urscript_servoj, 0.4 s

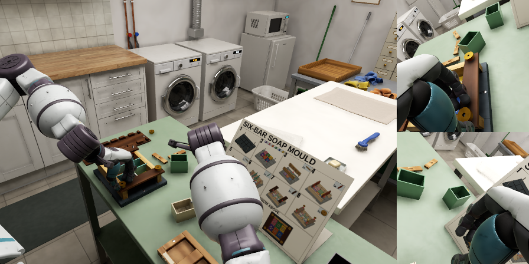R joints 129 69 -74 116 77 -75 36, 722 -310 133, 0 0 -100, 98 21 0, 31, tips 21 32 153, 33 83 155, 9 84 154. L joints 150 24 -97 132 74 -94 115, 561 -56 92, 0 0 -100, -99 -14 0, 29, tips 21 -34 153, 33 -84 154, 9 -83 154. Torso joints 261. Base. Camera 116 -647 728, 72 46 -52, 56 -83 4
servoj([2.2521, 1.2126, -1.3003, 2.0305, 1.3437, -1.3082, 0.6316]) # right
rq_move(188) # right
set_thumb([0.021, 0.032, 0.153]) # right
set_index([0.033, 0.083, 0.155]) # right
set_middle([0.009, 0.084, 0.154]) # right
servoj([2.6249, 0.4268, -1.6905, 2.3067, 1.2922, -1.6394, 2.0104]) # left
rq_move(192) # left
set_thumb([0.021, -0.034, 0.153]) # left
set_index([0.033, -0.084, 0.154]) # left
set_middle([0.009, -0.083, 0.154]) # left
set_torso([0.261])
set_base([0.000, 0.000, 0.0000])

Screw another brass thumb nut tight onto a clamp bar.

servoj([2.6241, 0.4273, -1.6902, 2.3079, 1.2913, -1.6385, 2.0113]) # left
rq_move(190) # left
set_thumb([0.022, -0.032, 0.154]) # left
set_index([0.034, -0.083, 0.155]) # left
set_base([0.000, 0.000, -0.0004])
